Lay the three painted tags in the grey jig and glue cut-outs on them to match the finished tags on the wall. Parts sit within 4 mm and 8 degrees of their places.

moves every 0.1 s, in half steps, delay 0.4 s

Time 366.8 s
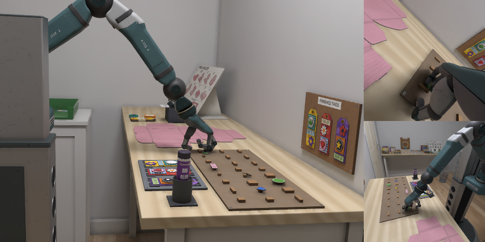C510 R514581588488599499598512514025t516519606i516575607m506543575e432461573

R519472488502502490500i500496500
R527476485501504485500
R529482485501504485500t500502500
R521488489500502489500t500499500
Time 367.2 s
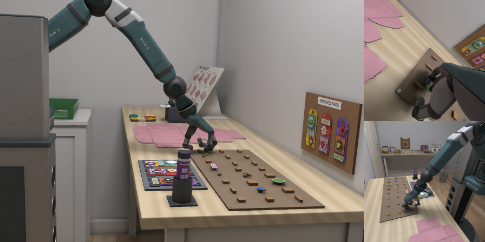C510 R514579586488599498599512512020t517522606i517571607m506543575e432460572

R511494493500500494500t500502499i501496499m500500498
Rt500500499i500499500m500500499
Rt500504499i500496499m500500498
Rt500501501i499502501m500500501
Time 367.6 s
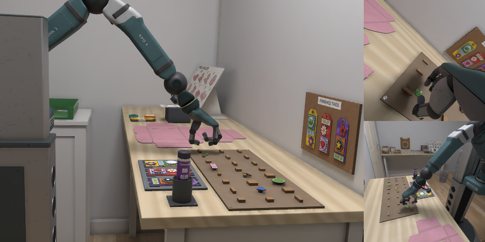C510 R520574584497600500599503511016t517525606i517567607m506543575e430458571

R499500502
R497500514500498500500
R495500530500494500500i500501500
R492500548500492500500
R489500558500490500500
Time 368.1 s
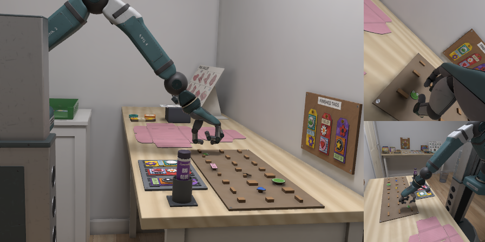C510 R521573583500600499599500510012t517527606i517566607m506543573e430458570

R489500551500492500500
R493500540500494500500
R496500522500496500500
hold
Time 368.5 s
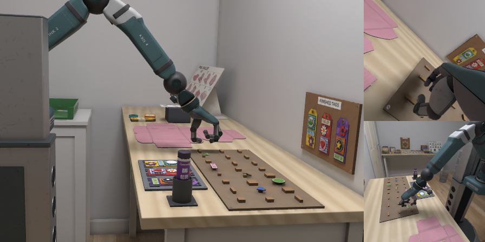C510 R520573590500600500599500515013t517527607i517567608m506543574e430458573

hold
hold
B496500500
B484500500
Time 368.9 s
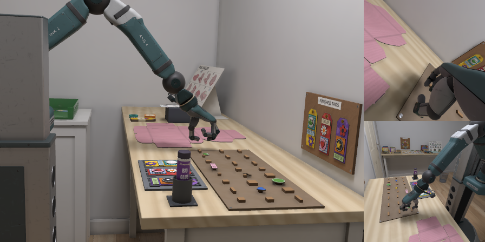C510 R519573597500600500598500519013t517527607i517567608m506543574e430458576

B470500500
R501498496 B464500500
B469500500
B483500500
hold
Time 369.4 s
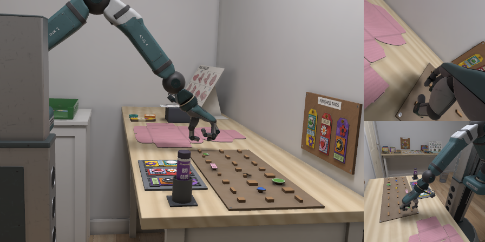C510 R519573595500600499598500520013t517527607i517567608m506543574e430458573

hold
hold
hold
hold
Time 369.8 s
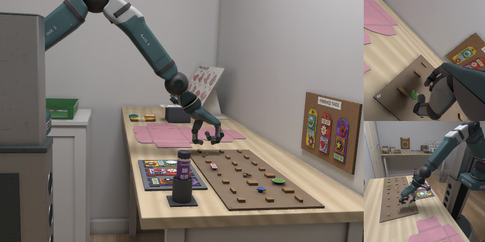C510 R521573582500600500598500519013t517527607i517567608m506543574e432458561

hold
R500512500498498499500
R500522500496494499500
R500528500496494499500
